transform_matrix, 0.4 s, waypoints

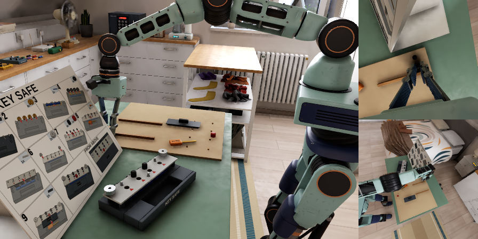R 664 241 34, -2 13 -99, 99 17 1, 13. Base. Camera 120 995 476, 33 -86 -40, -92 -38 5
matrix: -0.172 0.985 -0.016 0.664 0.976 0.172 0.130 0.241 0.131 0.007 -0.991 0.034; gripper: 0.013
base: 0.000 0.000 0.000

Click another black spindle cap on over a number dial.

matrix: -0.162 0.987 -0.019 0.649 0.978 0.163 0.133 0.239 0.134 0.003 -0.991 0.105; gripper: 0.007
